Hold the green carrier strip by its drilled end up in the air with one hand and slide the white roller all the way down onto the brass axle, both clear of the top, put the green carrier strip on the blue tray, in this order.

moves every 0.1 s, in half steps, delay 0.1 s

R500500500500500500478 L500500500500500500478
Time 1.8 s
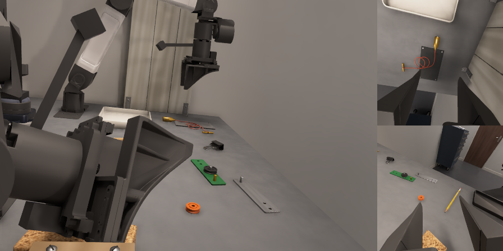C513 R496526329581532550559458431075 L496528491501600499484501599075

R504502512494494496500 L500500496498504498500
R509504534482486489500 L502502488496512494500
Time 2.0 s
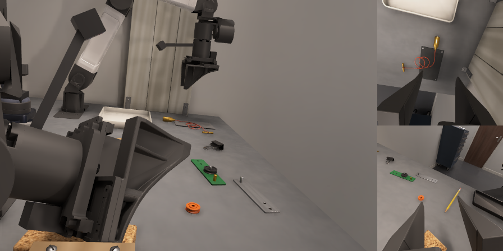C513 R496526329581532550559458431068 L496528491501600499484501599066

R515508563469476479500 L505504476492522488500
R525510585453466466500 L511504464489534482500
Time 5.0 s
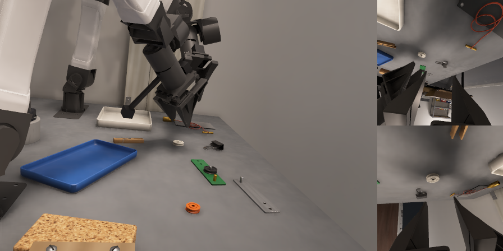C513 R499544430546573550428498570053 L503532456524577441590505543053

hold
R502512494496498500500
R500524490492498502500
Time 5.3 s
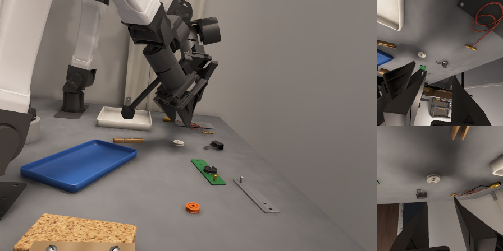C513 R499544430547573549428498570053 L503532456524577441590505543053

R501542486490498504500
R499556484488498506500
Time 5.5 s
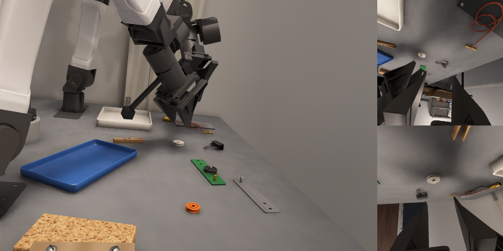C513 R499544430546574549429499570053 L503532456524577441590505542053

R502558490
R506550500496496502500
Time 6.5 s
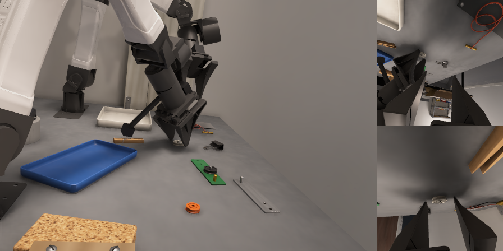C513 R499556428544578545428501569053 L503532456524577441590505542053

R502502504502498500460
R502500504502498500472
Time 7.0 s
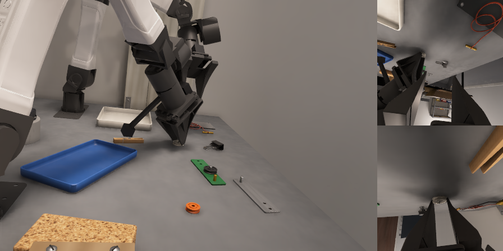C513 R500556428544578545428500569027 L503532456524577441590505542053

R495436468
R490422442 L504500494
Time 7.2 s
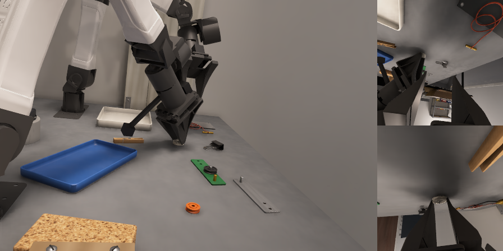C513 R500554428544577546428500569027 L503532456524577441590505542053

R484424413 L509502474498504496500
R478438393 L512506448498506494500
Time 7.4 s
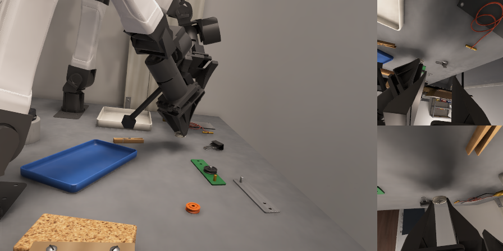C513 R500548426546575548428499570027 L503532456524577441590505542053

R475446383 L521512415496508494500
R475450381 L529518389496508494500
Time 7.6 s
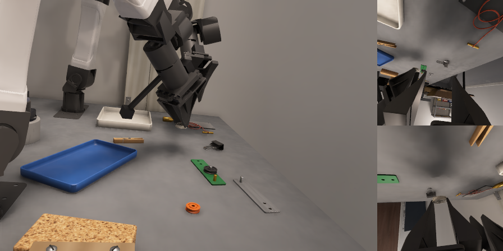C513 R500542422546574548429499570027 L503532455523577441591504541053

R475450383 L535520373496506492500
R475452383492494506500 L539520367496504490500
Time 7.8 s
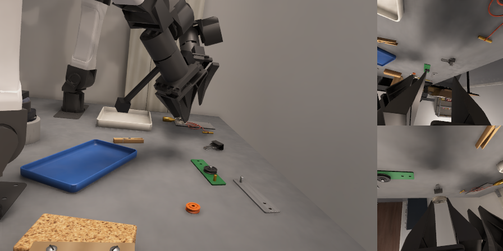C513 R499536411547575547429499571027 L503534446521576438593504536053

R473454381 L544522364496502490500
R469456383 L545528370496500490500
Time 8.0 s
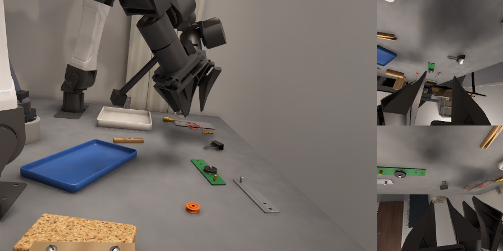C513 R499531403547574547430500571027 L504536436519576437595504532053

R468462395 L545536386498496492500
R468470409492492510500 L542540406500494494500
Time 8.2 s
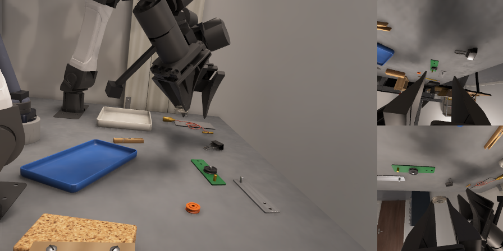C513 R498528397548574547430500571027 L506538428518575436595503530053

R471480429 L537536429
R474488445492492510500 L532528449
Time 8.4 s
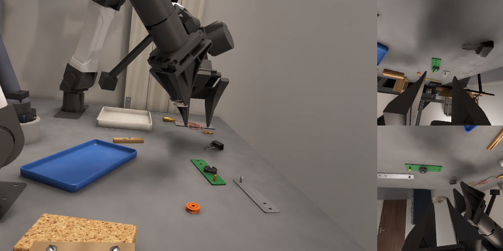C513 R497523388548574547430500572027 L508542417518575436596502529053

R477494465 L525518469
hold
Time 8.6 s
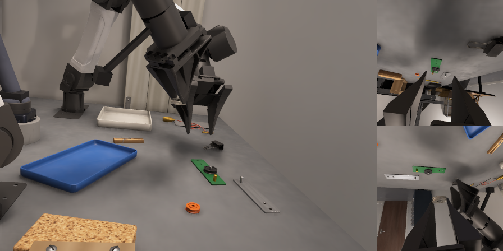C513 R496521383546576546430500571027 L510544413519575436595501530053

hold
L510500496500496498500
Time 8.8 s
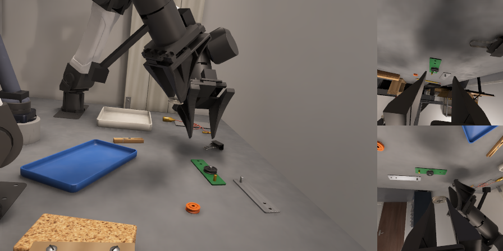C513 R495521381545577545429500571027 L511545411520575437595501531053

hold
hold
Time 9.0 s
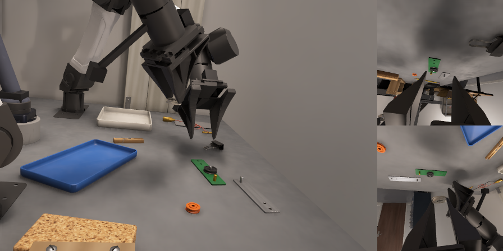C513 R494521381544577545429500570027 L512545411520575437595501531053

L501508486502498500500
L495518470502498502500
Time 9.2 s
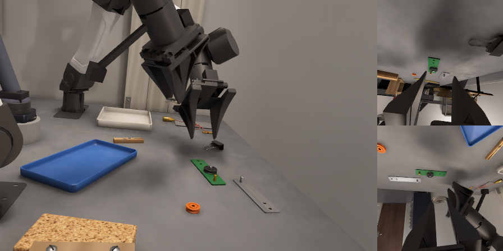C513 R494521381544578545429500570027 L512545411520575437595501531053

L492534454504500504500
L494548444504498506500
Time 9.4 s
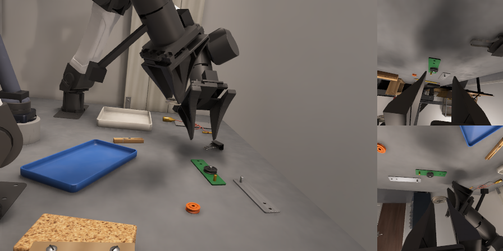C513 R494521381544578545429500570027 L511546409520575437595501531053

L502556450
L510554460
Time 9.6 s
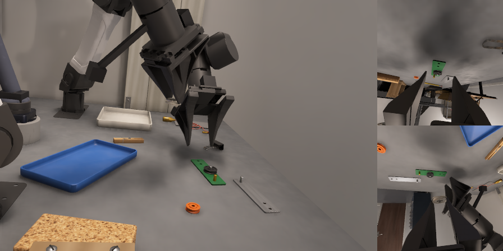C513 R494521381544578545429500570027 L510549405517576438596502530053

L515544473500494498500
L519530481
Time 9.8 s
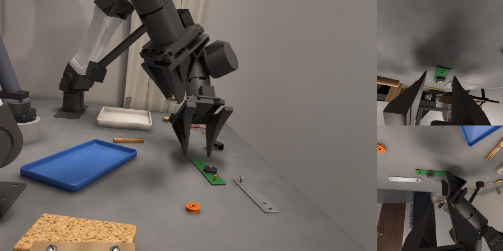C513 R494521381544578545429500570027 L509553402516577438595504529053

L518520489
L520518491
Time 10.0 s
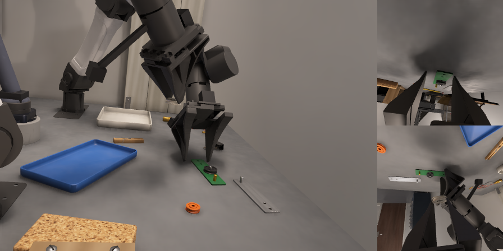C513 R494521381544578545429500570027 L509556401516578439595505531052

L520516491498498492500
hold
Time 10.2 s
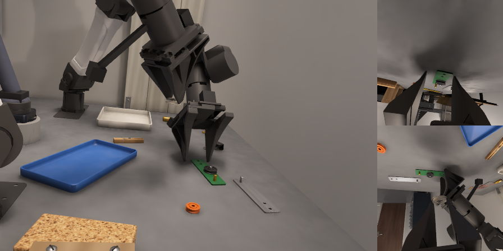C513 R494521381544578545429500570027 L509556401516578439595506532052

L520516491
L520518491501500486500
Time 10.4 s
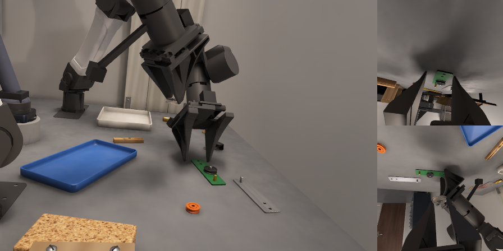C513 R494521381544578545429500570027 L509556401516578439594506532052

L520520493501500482500
L520520493503500480500
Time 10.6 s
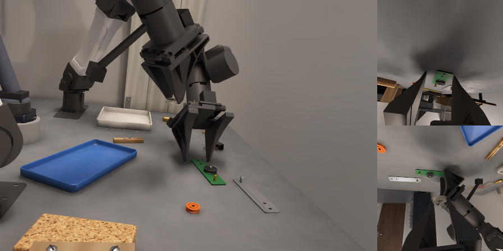C513 R494521381544578545429500570027 L509556401516578439594506532052

L520520493503500482460
L520518493501500486460
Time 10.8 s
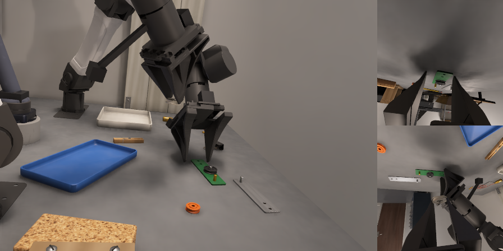C513 R494521381544578545429500570027 L509557401518578440594503533052

L518518495500502488460
L516518499504500492490
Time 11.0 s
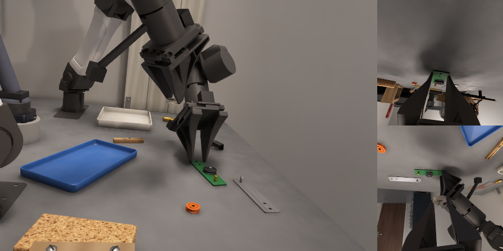C513 R494521381544578545429500570027 L510557400520577439595502532029

R500500500 L504516508508500496490
R511508514 L496500512508500498490
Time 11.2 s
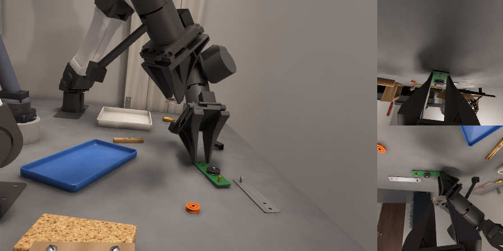C513 R494521381544578545429500570027 L511556398522574437595499532029

R525518527 L487480517
R529522535500498500500 L469452527508502502500
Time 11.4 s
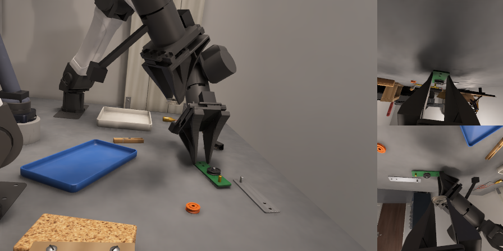C513 R494522381544578545429500570027 L512556398522574437595499532029

R531518533 L451424534508506506500
R525508527 L430410539506512508500
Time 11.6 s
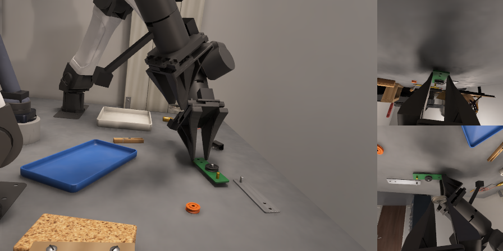C513 R496524383542580544428500570027 L510554399522575438595498532029

L414416543506516512500
L408432542503516516500
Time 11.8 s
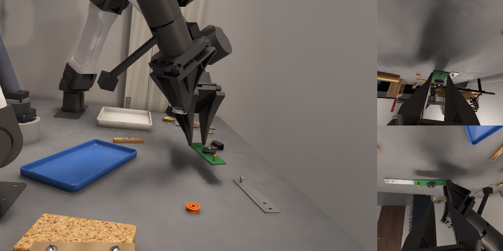C513 R497526385542579544428500569027 L507544402522575438595498531029

L412446538503516518500
L425460531503514516500
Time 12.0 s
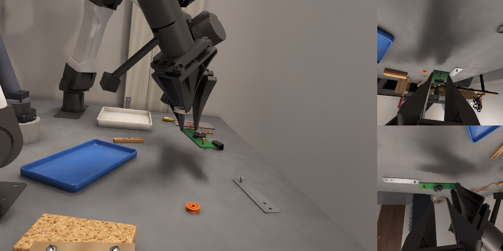C513 R498526385543579544428500569027 L501539405518576438596500528029

L439470524501512514500
L455482516
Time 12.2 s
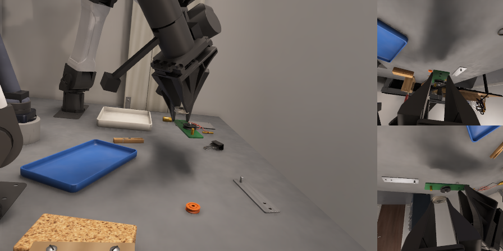C513 R498526385543579545428500569027 L497535407515577438597502525029

hold
hold
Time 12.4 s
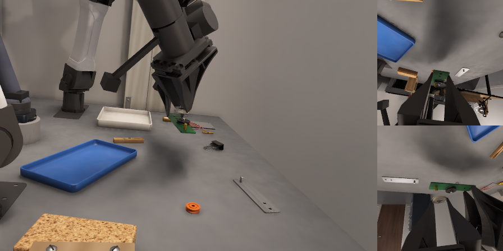C513 R498526385543579545428500569027 L494534408512577438597504524029

hold
R506502506 L492498500500504502500
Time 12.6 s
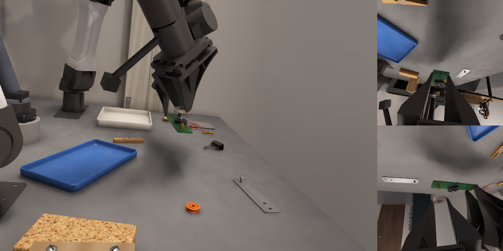C513 R498526385543579545428500569027 L493534408511578438597506524029

R508508508504500498500
R512518508
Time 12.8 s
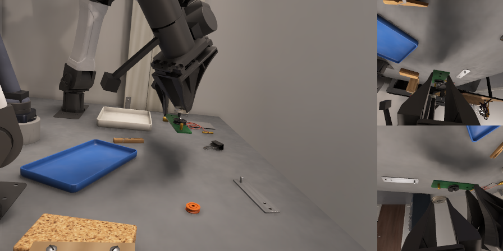C513 R498526385543579545428500569027 L493534408510578438597506523029

R512524508506500498500
R512522510
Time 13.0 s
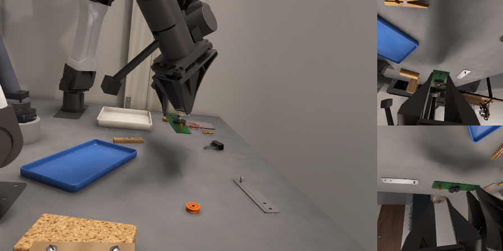C513 R499527385543579544428500570027 L492534408510578438597506523029

R512516512506498498500
R510508512
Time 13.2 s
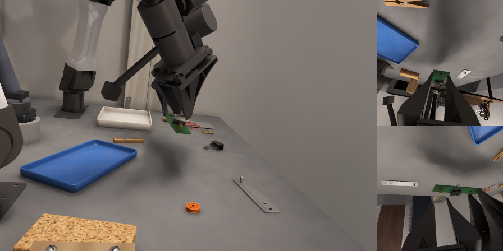C513 R499530385543579545429499570027 L492534409510578438597506523029

R508502510506498498500 L498496498
hold
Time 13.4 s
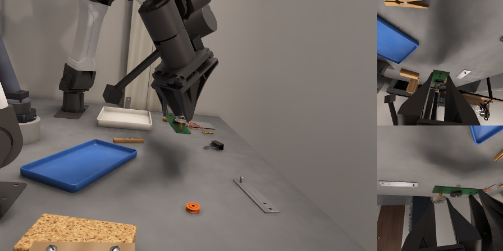C513 R500530386543578545428499570027 L492534409510578438597506523029

hold
hold
R498502508504500502500
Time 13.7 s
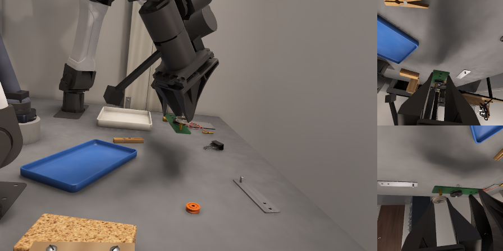C513 R500530386543578546428498570027 L492534409510578438597506523029

R494506508504502506500
R492506508
R494504506504502506500
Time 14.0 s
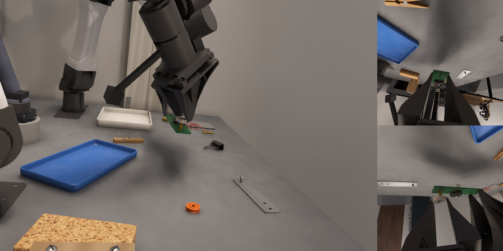C513 R500531386542578546428498570027 L492534409510578438597506523029

hold
R496502504
